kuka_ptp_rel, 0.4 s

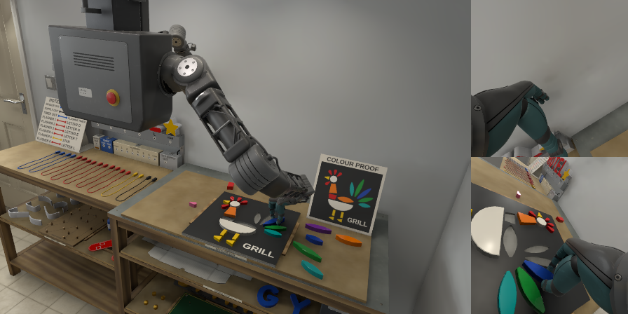R joints -40 47 16 93 95 -50 -85, 288 -482 43, 4 -3 -100, 62 78 1, 8, tips 15 30 124, 16 63 125, 6 45 63, -10 43 56. L joints 82 31 -67 110 53 -98 68, 541 61 481, 0 0 -100, -100 0 0, 96, tips 15 12 123, 21 -106 124, 4 -106 125, -13 -107 122. Torso joints 596. Base. Camera -760 -721 737, 85 35 -38, 41 -91 7

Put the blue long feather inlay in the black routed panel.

R: PTP_REL {A1 2.21, A2 0.75, A3 -1.49, A4 -2.14, A5 1.06, A6 -2.08, A7 0.60}
R: GRIP(0.0)
R: SET_thumb({thumb_x 1.8, thumb_y 0.3, thumb_z -0.8})
